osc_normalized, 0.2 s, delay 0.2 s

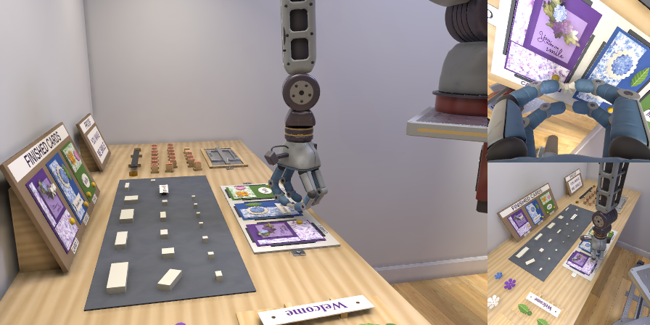R 491 211 32, 0 -1 -100, 95 -32 0, 21, tips 18 -20 131, 18 16 131, -18 13 130, -18 -13 130. Base. Camera 142 1018 351, 50 -83 -24, -86 -52 0

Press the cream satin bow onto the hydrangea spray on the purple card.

[0.028, 0.136, -0.049, -0.009, 0.003, -0.256, 0.92, 0.000, 0.000, 0.000, 0.000, 0.000, 0.000, 0.000, 0.000, 0.000, 0.000, 0.000, 0.000, 0.000, 0.000, 0.000]
